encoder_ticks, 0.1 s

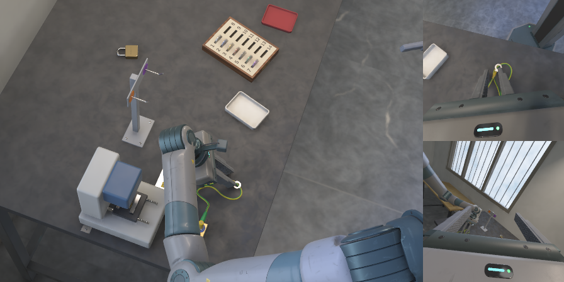R joints 41 21 -9 113 -80 75 -47, 574 -48 501, 9 99 -7, 95 -6 32, 128. L joints 17 39 -17 90 -105 94 -86, 509 313 23, -11 -54 -84, -98 20 0, 26. Torso joints 825. Camera -175 700 1671, 43 -20 -88, -30 -95 7
2511,2290,1943,3335,1138,2901,1512,128,2243,2497,1860,3073,857,3122,1075,26,825

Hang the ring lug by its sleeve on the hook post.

2511,2290,1943,3335,1138,2901,1512,128,2243,2496,1859,3071,855,3120,1074,26,825
